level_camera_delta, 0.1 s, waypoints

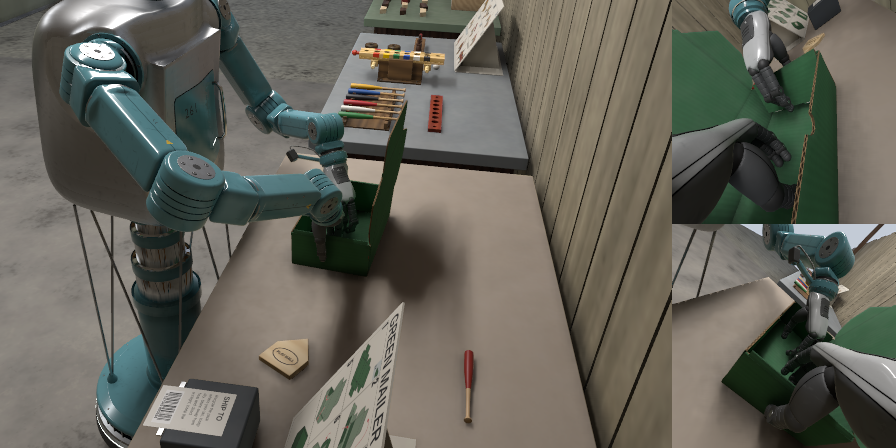R 1 734 1070, 0 100 1, 31 -1 95, 41, tips 16 24 124, 21 92 126, 4 69 125. L 27 759 1215, 0 100 2, -48 -2 88, 36, tips 15 -20 124, 21 -70 124, 4 -72 125. Base. Camera 777, 1 53 85, 100 -3 0

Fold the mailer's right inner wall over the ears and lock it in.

R501501500500500500497t500501500i500499500m500499500 L502502499500500500501t500500500i501497501m500499501 B500500500
